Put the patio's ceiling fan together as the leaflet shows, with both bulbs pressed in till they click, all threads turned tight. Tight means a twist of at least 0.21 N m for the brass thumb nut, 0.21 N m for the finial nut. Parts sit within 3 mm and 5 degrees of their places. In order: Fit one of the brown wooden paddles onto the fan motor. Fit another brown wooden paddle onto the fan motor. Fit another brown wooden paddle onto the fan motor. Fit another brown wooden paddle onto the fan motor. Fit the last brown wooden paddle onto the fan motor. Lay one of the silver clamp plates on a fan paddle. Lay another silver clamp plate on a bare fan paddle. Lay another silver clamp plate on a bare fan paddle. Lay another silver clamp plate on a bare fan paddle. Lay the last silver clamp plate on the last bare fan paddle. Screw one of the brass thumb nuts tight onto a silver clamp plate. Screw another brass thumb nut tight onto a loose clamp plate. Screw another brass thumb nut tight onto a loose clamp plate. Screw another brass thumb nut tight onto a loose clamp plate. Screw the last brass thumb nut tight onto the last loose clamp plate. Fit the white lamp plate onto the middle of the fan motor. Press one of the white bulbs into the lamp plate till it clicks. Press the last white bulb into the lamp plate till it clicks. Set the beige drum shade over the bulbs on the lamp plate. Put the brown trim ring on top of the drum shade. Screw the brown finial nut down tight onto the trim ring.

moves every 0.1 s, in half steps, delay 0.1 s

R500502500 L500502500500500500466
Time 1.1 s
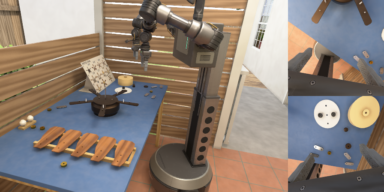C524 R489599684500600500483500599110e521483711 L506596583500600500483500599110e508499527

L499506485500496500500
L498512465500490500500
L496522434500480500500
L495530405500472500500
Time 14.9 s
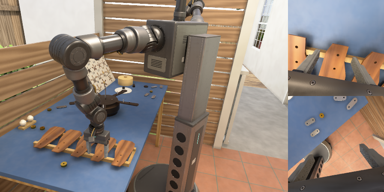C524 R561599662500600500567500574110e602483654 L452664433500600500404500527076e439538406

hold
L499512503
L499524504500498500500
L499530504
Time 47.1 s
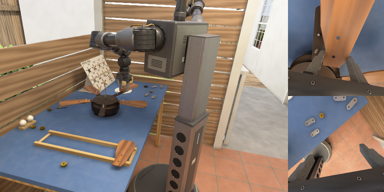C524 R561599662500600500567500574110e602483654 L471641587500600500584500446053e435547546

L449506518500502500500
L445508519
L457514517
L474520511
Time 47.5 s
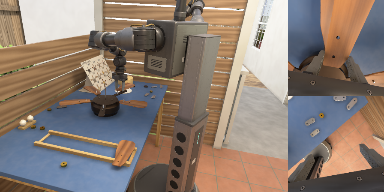C524 R561599662500600500567500574110e602483654 L462642590500600500583499445053e434547544

L491524503
L498526501
L502526499
L500526500
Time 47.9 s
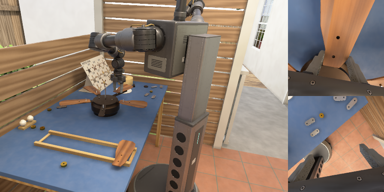C524 R561599662500600500567500574110e602483654 L460647591500600500583500445053e434550544

L500524500
L500524500
L500516500
L500508500
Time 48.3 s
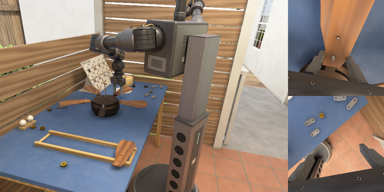C524 R561599662500600500567500574110e602483654 L460650591500600500583500445053e435552544

hold
hold
L500504500500500500517
hold
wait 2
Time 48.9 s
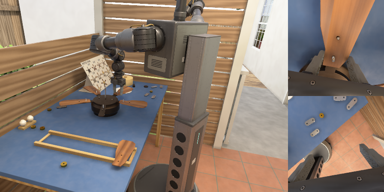C524 R561599662500600500567500574110e602483654 L460651591500600500583500445062e435553544

hold
hold
L499490498e496484501
L499468498
L501446489500500500506
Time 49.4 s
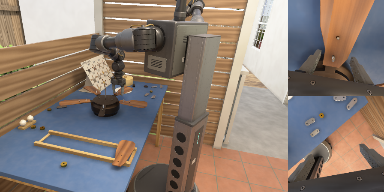C524 R561599662500600500567500574110e602483654 L460650591500600500583500445070e435552544

L503436472500502500500
L506448439500504500500
L509474404500508500500
L511496378500510500500
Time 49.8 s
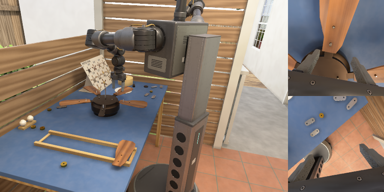C524 R561599663500600500567500574110e602483654 L461639584500600500583500444076e430545541

L512506369500512500500e451502432
L513508366499510498500e458502434
L512508369497510499500
L508508368497510499500
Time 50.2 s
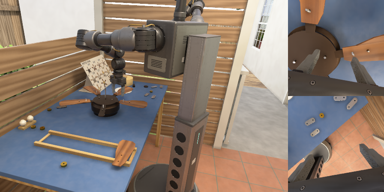C524 R561599662500600500567500574110e602483654 L463639560500600501578501438076e420545528

L499506369498512501500
L485506370500512500500
L471506373500510500500
L460508376499510498500
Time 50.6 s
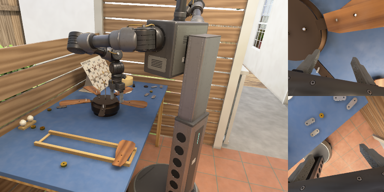C524 R561599662500600500567500574110e602483654 L462640535500600501573501432076e413547513

L452508379497510499500
L444506382498512501500e477490335
L443506382500510500500e494482322
L445506388500510500500e509482317
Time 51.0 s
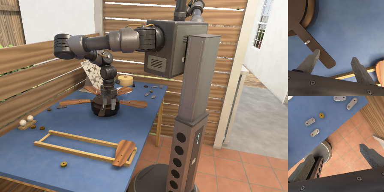C524 R561599662500600500567500574110e602483654 L452641512500600500568500427076e407548484

L448506393500510500500
L456504409
L466504433500506500500
L480504460
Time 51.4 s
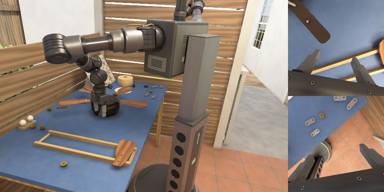C524 R561599662500600500567500574110e602483654 L443641492500600500564500424076e411545450

L490502482
hold
hold
hold
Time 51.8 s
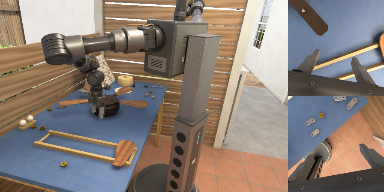C524 R561599662500600500567500574110e602483654 L441641489500600500563500423076e414544442

hold
B500500507
B500500519
R498502501 B500500534
L499504496 B500500546
